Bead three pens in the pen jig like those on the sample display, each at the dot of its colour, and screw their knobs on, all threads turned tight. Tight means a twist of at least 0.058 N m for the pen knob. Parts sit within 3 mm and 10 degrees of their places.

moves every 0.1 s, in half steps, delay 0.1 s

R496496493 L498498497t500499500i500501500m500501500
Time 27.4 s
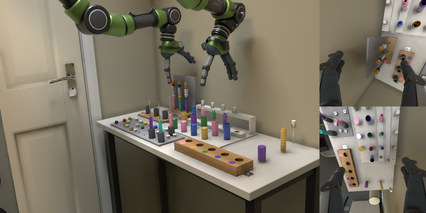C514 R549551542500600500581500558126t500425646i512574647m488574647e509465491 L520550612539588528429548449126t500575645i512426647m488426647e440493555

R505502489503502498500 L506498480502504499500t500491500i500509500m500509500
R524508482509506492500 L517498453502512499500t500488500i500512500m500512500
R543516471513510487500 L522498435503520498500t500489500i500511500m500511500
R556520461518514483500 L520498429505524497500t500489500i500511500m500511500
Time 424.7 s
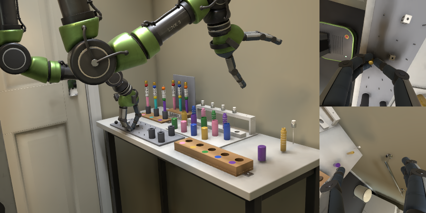C514 R567531483577558526561421495126t500425646i512574647m488574647e460518441 L464599575500600500574500568002t500510645i512492647m488489647e378519524

L499496498
L499492498
L497490499
hold
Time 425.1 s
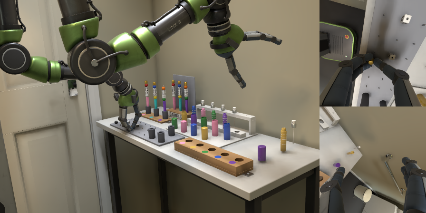C514 R567531483577558526561421495126t500425646i512574647m488574647e460518441 L464599575500600500574500568002t500510645i512492647m488489647e378519524

hold
hold
hold
L501478502499496498500
L505452504499490498500
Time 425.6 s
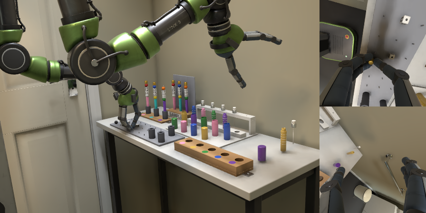C514 R567531483577558526561421495126t500425646i512574647m488574647e460518441 L464598575500600500573500568002t500510645i512492647m488489647e378519524

L509418511497472499500
L515394516498454501500
L519380521498436501500
L521380522498428501500
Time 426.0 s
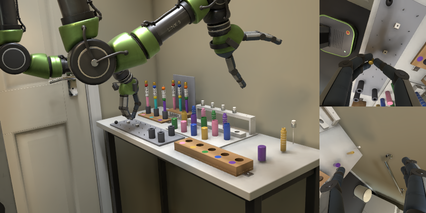C514 R567531483577558526561421495126t500425646i512574647m488574647e460518441 L466585577500600499561500579002t500510645i512492647m488489647e378519524

L525388524497424499500
L531398530497422499500
L540412539497422499500
L548426547498422501500
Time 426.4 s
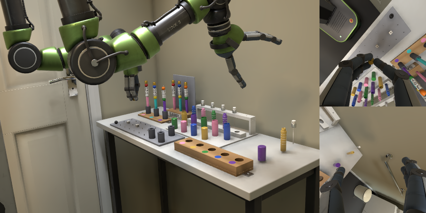C514 R567531483577558526561421495126t500425646i512574647m488574647e460518441 L471566582502600498518502598002t500510645i512492647m488489647e389519529

L557442558498422501500
L564458565498422501500
L571474571498422501500
L577486577497422499500
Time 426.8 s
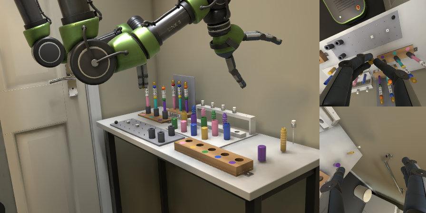C514 R567531483577558526561421495126t500425646i512574647m488574647e460519441 L482558592503600498474503596002t500510645i512492647m488489647e408515539

L582494580497424499500
L583496582497428499500
L569496569500444500500
L552496554500460500500
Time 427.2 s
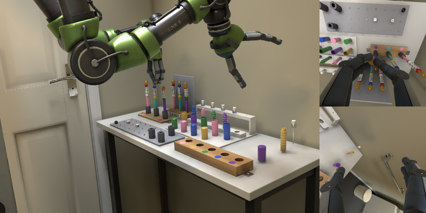C514 R567531483577558526561421495126t500425646i512574647m488574647e460519441 L495558605503600497438504578002t500510645i512492647m488489647e428504551

L531498532500478500500
L517498518500488500500
hold
Lm500507497
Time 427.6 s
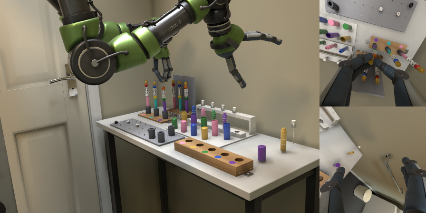C514 R567531483577558526561421495126t500425646i512574647m488574647e460519441 L500558610503600498430504571002t500510645i512492647m488489647e435499556

hold
hold
L495506503
L493514507
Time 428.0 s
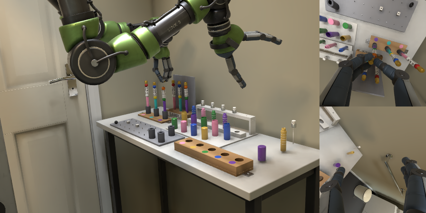C514 R567531483577558526561421495126t500425646i512574647m488574647e460519441 L500558610503600498430504571002t500510645i512492647m488490646e435499556

L491520508498500501500
L493518507
L493514504
L496510501500502500500
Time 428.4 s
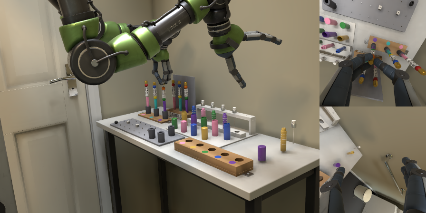C514 R567531483577558526561421495126t500425646i512574647m488574647e460519441 L499561611503600497430504571002t500510645i512492647m488490646e435498556

L497506499500520500500
L499502498500542500500
L500500500500572500500
L500498500500594500500
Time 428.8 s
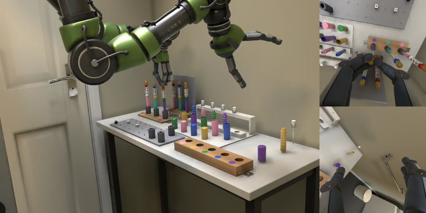C514 R567531483577558526561421495126t500425646i512574647m488574647e460519441 L499562611502600496444504583002t500510645i512492647m488490646e433500555

L501498502502610499500
L501498502502616499500
L501498502502618499500
L502498499502618499500
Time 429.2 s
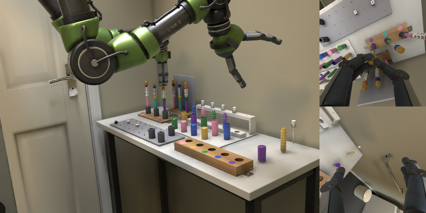C514 R567531483577558526561421495126t500425646i512574647m488574647e460519441 L499562611499600495504505600002t500510645i512492647m488490646e425506552

L502498499502620499500
L502498499502614499500
L502498499502582499500
L500498500
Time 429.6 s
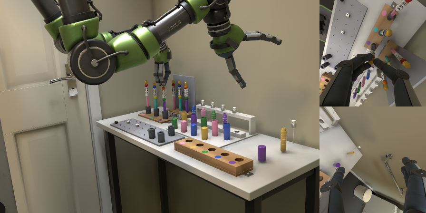C514 R567531483577558526561421495126t500425646i512574647m488574647e460519441 L500562611497600497562504579002t500510645i512492647m488490646e419509551

hold
L497498499499504498500
hold
L497498499
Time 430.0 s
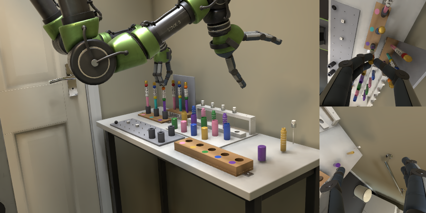C514 R567531483577558526561421495126t500425646i512574647m488574647e460519441 L500562611497600497567504574002t500510645i512492647m488490646e418509551

hold
L497498499502490499500t500497499i500502499m500503499
L496500498505472497500t500499500i500501500m500501500
L495502496507440496500t500502500i500498500m500498500
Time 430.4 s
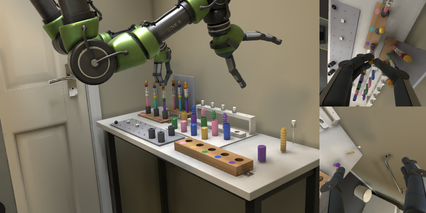C514 R567531483577558526561421495126t500425646i512574647m488574647e460519441 L500562611498600497565504576003t500510645i512492647m488490646e418509551

L495504496505404497500t500503500i500497500m500497500
L493504497503378498500t500504500i500496500m500496500
L496502501503362501500m500497500
L496500501503358501500i500496500m500499500
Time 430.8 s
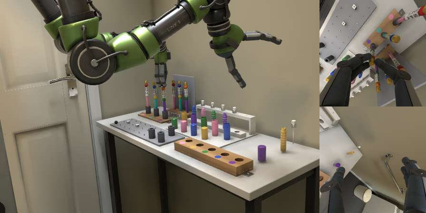C514 R567531483577558526561421495126t500425646i512574647m488574647e460519441 L499563611500600499509501600010t500514645i512488647m488486647e423508550

L497498499501356502500
L496496501501356502500
L494496499501356502500
L496496498501356502500
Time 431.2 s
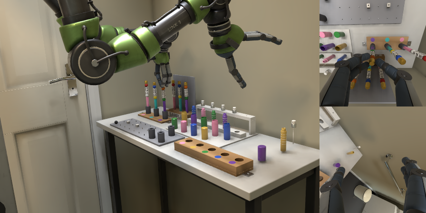C514 R567531483577558526561421495126t500425646i512574647m488574647e460519441 L499563611501600499442501582012t500515645i512486647m488486647e432501554

L495496496501356502500
L493496497501380502500t500501500
L493496497499422503500
L494496499
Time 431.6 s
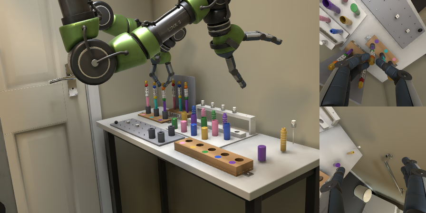C514 R567531483577558526561421495126t500425646i512574647m488574647e460519441 L499563610500600500402500520013t500515646i512485647m488486647e443489562

hold
hold
hold
hold
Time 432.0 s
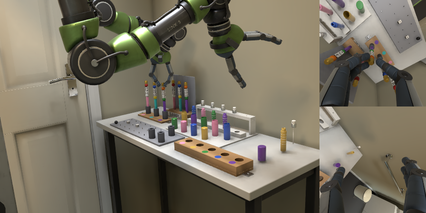C514 R567531483577558526561421495126t500425646i512574647m488574647e460519441 L498563610500600500401500510013t500516646i512485647m488486647e444486564

hold
L499498498502502499500t500495500i500506500m500505500
L499498498502504499500
L499498498502506499500t500495500i500506500m500505500
L497498499500510500500t500495500i500506500m500505500
L497498499500532500500t500499500i500502500m500501500
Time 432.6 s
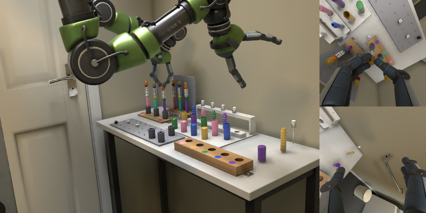C514 R567531483577558526561421495126t500425646i512574647m488574647e460519441 L499563610500600500401500512005t500512646i512490647m488489647e444486564

L497500499499558498500t500496498i500504498m500503498
L497500499499592498500t500493496i500506496m500505497
L498500501500614500500t500491495i500507496m500506497
L498498501502630499500
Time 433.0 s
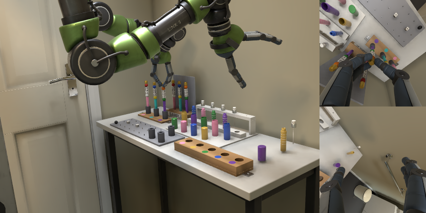C514 R567531483577558526561421495126t500425646i512574647m488574647e460519441 L499563611501600499411501545002t500510645i512492646m488491646e439494559

L498498501503634501500i500505498m500506498
L498496501503636501500t500493497
L498496501503636501500t500493498
L500498500502636499500
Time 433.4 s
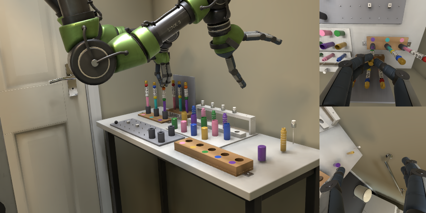C514 R567531483577558526561421495126t500425646i512574647m488574647e460519441 L499563611500600499466501594001t500509644i512493646m488491646e428504552

L500498500502636499500
L500498500502636499500
L500498500502630499500m500507497
L500498500503594498500
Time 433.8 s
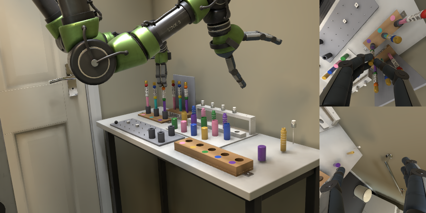C514 R567531483577558526561421495126t500425646i512574647m488574647e460519441 L500563611500600499532501595001t500509645i512493646m488491646e420509549

hold
hold
L497498499
hold
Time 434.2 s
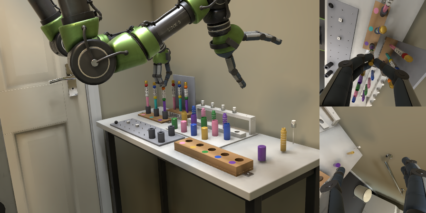C514 R567531483577558526561421495126t500425646i512574647m488574647e460519441 L500563611500600500567500574001t500509645i512493646m488491646e416511549

hold
L497498499500482500500t500497499i500502500m500504499
L497498499500458500500t500499500i500501500m500501500
L496498498498420501500t500501500i500498500m500498500
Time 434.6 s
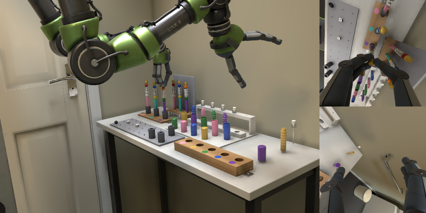C514 R567531483577558526561421495126t500425646i512574647m488574647e460519441 L500563611500600500561500579002t500510645i512492646m488490647e417510549

L494498499498390501500t500503500i500497500m500497500
L494498499500368500500t500504499i500496499m500496499
L496498501502360499500
L496498501503356501500i500497500
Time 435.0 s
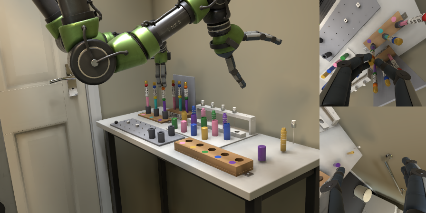C514 R567531483577558526561421495126t500425646i512574647m488574647e460519441 L499563611500600499499501600009t500514645i512489646m488487646e424507550

L496498501501356502500t500501500
L496496501501356502500t500501501i500498501m500500501
L496496498501356502500
L496496498501356502500
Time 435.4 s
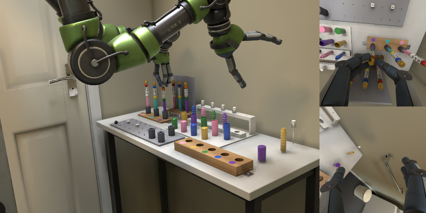C514 R567531483577558526561421495126t500425646i512574647m488574647e460519441 L499563611501600499434501575012t500515645i512487646m488486646e433500554

L495496496499362503500i500499500
L494496499499400503500
Li500499500
L494496499500480500500
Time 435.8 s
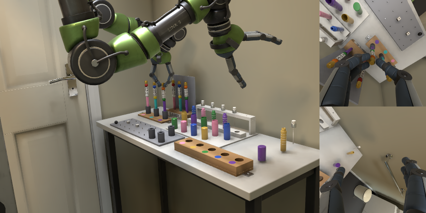C514 R567531483577558526561421495126t500425646i512574647m488574647e460519441 L499563610500600500401500513012t500515646i512486646m488486647e444486564

hold
hold
hold
hold
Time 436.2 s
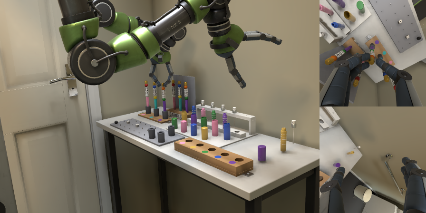C514 R567531483577558526561421495126t500425646i512574647m488574647e460519441 L499563610500600500401500511012t500515646i512486646m488486647e444487564

L497498499500502500500t500495500i500505500m500506500
L498498497500504500500
L498498497500506500500t500495500m500506500
L496498498500510500500t500499500i500505500m500506500
L497498499500532500500t500497499i500502499m500502499
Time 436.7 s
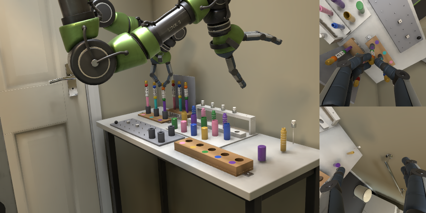C514 R567531483577558526561421495126t500425646i512574647m488574647e460519441 L499563610500600500401500513005t500512646i512489647m488491647e444487564

L497500502500558500500t500494497i500504498m500504498
L499500503500592500500t500490496i500505497m500505497
L499500503502614499500i500506497
L498498501502628499500i500507498m500505498
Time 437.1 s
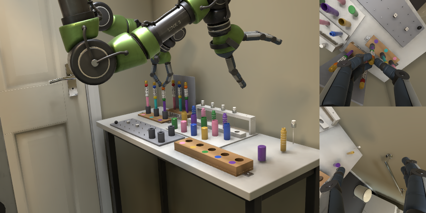C514 R567531483577558526561421495126t500425646i512574647m488574647e460519441 L499563610500600499408500538002t500510645i512490646m488493646e441491561

L497498502502634499500i500508497
L498498501502636499500
L498498501503636501500
L500498500503636501500
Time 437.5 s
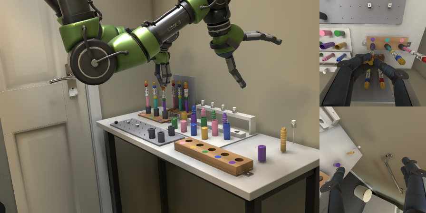C514 R567531483577558526561421495126t500425646i512574647m488574647e460519441 L499563611501600499457501590000t500509645i512490647m488494646e431502553

L500498500502636499500
L500498500502636499500
L500498500502630499500
L499498503503594498500
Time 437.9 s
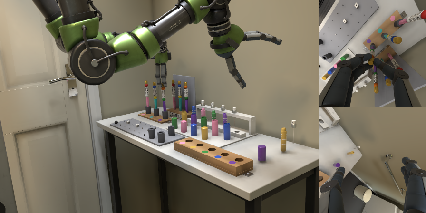C514 R567531483577558526561421495126t500425646i512574647m488574647e460519441 L500563611499600499540501591000t500509645i512490646m488494646e418510549

hold
L498498501
hold
hold
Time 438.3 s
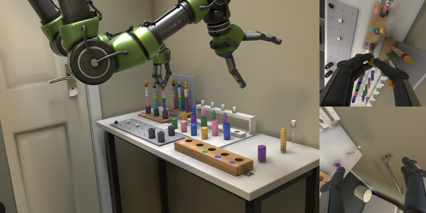C514 R567531483577558526561421495126t500425646i512574647m488574647e460519441 L500563611500600500567500574000t500509645i512490646m488494646e416511549

hold
L497498499500482500500t500496498i500504498m500502499
L496498501500458500500t500499500i500501500m500501500
L494498499498420501500t500502500i500498500m500498500
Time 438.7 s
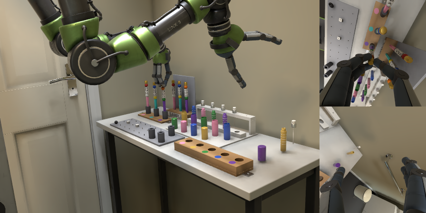C514 R567531483577558526561421495126t500425646i512574647m488574647e460519441 L500563611500600500561500579001t500510645i512489646m488493646e417510549

L494498499500390500500t500503500i500497500m500497500
L494498499500368500500t500504500i500496500m500496500
L496498501502360499500t500503500
L496498501502356499500i500497500m500497500
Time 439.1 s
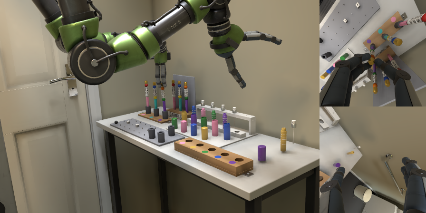C514 R567531483577558526561421495126t500425646i512574647m488574647e460519441 L499563611500600499499501600009t500514645i512486647m488490646e424507550

L496498501501356502500t500501500i500500499m500496500
L494496499501356502500t500501500i500501500
L496496498501356502500i500501500
L496496498501356502500t500501500
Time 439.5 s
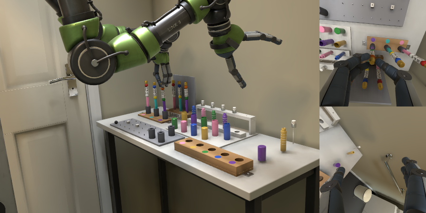C514 R567531483577558526561421495126t500425646i512574647m488574647e460519441 L499563611501600500427501568012t500515645i512485646m488486646e436498556

L496496498499364503500
L494496499499400503500
hold
L494496499
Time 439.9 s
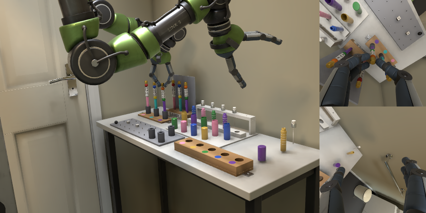C514 R567531483577558526561421495126t500425646i512574647m488574647e460519441 L499563610500600500401500516013t500515645i512485646m488486646e443488563

hold
hold
hold
L496498498t500495500i500505500m500505500
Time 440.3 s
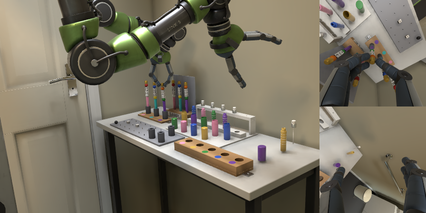C514 R567531483577558526561421495126t500425646i512574647m488574647e460519441 L498563610500600500401500511013t500515645i512485646m488486646e444486564

L495498496499504498500
L495498496500506500500t500495500i500505500
L496500498500510500500t500501500i500500499m500505500
L497498499500532500500t500501500m500505500
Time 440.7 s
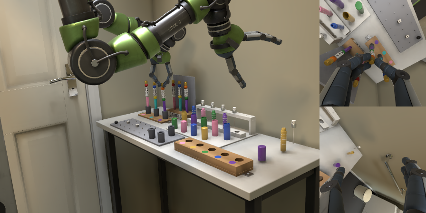C514 R567531483577558526561421495126t500425646i512574647m488574647e460519441 L498563610500600500401500514006t500512646i512488647m488491646e443487564

L500500500500558500500m500505500
L501500502501592497500t500496499i500502500m500500499
L501498502502614499500t500493497i500505499m500502498
L501498502502628499500t500492497i500506498m500502498
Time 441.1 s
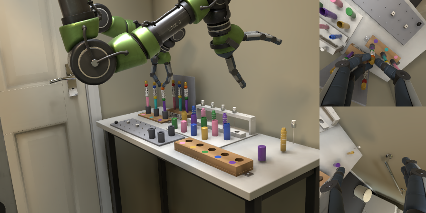C514 R567531483577558526561421495126t500425646i512574647m488574647e460519441 L499563611501600499415501553003t500511645i512488647m488494646e439494559

L498498501503634501500i500507497m500504498
L498498501503636501500t500494498i500508497
L498498501502636499500
L500498500502636499500
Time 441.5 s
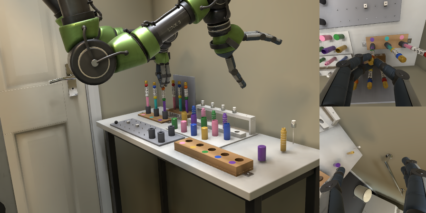C514 R567531483577558526561421495126t500425646i512574647m488574647e460519441 L499563611500600499475501597000t500510645i512489646m488495645e428504552

L500498500502636499500
L500498500502636499500
L500498500502630499500
L500496500503594498500
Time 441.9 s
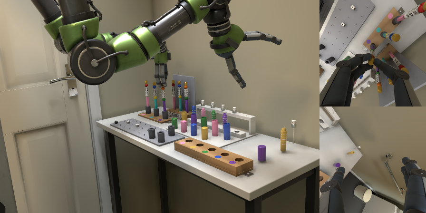C514 R567531483577558526561421495126t500425646i512574647m488574647e460519441 L500563611499600499549501587000t500510645i512489646m488495645e418510549

hold
hold
hold
hold
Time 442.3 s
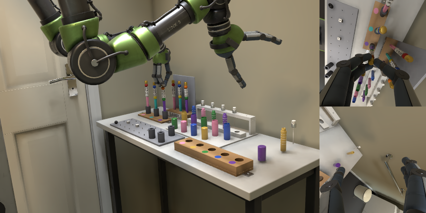C514 R567531483577558526561421495126t500425646i512574647m488574647e460519441 L500563611500600500567500574000t500510645i512489646m488495645e416511549

hold
L497498499500482500500t500497499i500504499m500501500
L496498501500458500500t500499500i500501500m500501500
L494498499498420501500t500502500i500498500m500498500
L493500500498390501500t500503500i500497500m500497500
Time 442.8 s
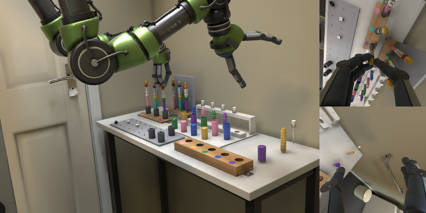C514 R567531483577558526561421495126t500425646i512574647m488574647e460519441 L500563611500600500561500579001t500510645i512489646m488494646e417510549

L496500501500368500500t500503500m500496500
L496498501502360499500i500497500
L496498501503356501500
L494496499501356502500t500501500i500501500m500496500
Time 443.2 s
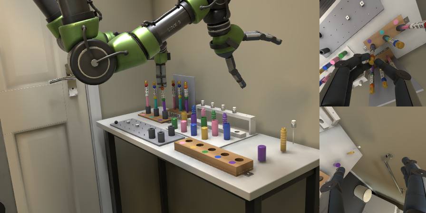C514 R567531483577558526561421495126t500425646i512574647m488574647e460519441 L499563611501600499489501599008t500513645i512485646m488491646e427505551

L494496499501356502500t500501500i500501500m500496501
L496496498501356502500t500502500m500496501
L496496498501356502500
L494496499499362503500
